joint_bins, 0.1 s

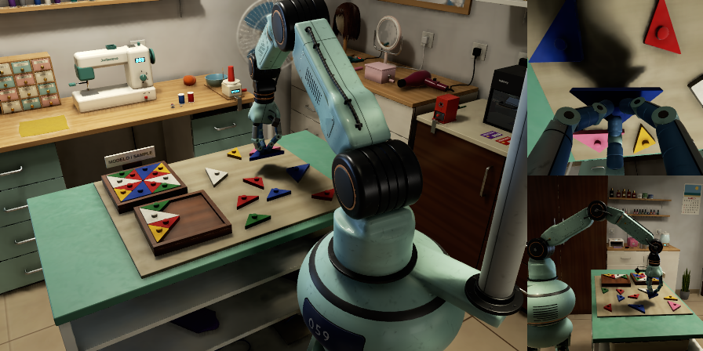R joints 115 53 75 6 55 -67, -281 -561 80, -1 -1 -100, 62 -79 0, 9, tips 0 -10 147, 12 7 147, -12 7 146. Torso joints 301. Base. Camera 592 374 672, -60 -65 -48, -73 68 -1

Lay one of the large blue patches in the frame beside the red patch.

122 118 145 131 120 160 0 128 128 128 128 128 128 128 128 128 128 128 128 128
